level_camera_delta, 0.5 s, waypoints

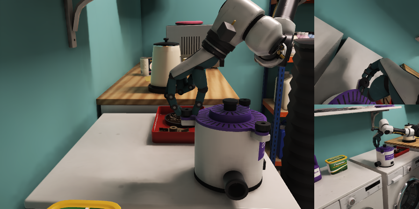R 62 187 592, 0 100 -1, -96 1 28, 20, tips 15 29 124, 24 64 126, 6 64 125, -10 43 56, -22 42 51. Base. Camera 354, -1 28 96, 100 3 0

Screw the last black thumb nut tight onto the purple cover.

R501499500501553500502t500498500i500502500m500502500r500500500l500500500 B500500500
